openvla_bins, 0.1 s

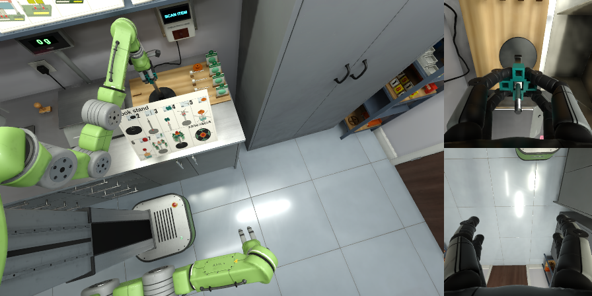R 112 399 803, 2 31 95, -27 -91 31, 126, tips 18 -74 147, 18 74 147, -18 74 147, -18 -74 147. L -340 -338 969, 3 31 95, 26 92 -31, 14, tips 19 15 146, 18 -15 146, -18 -14 146, -18 16 146. Base. Camera 1032, -2 -31 -95

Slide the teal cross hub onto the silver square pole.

128 128 128 128 128 128 255 128 128 128 128 128 128 128 128 128 128 128 128 128 128 128 128 128 128 33 128 129 128 128 127 128 128 128 128 128 129 128 128 128 128
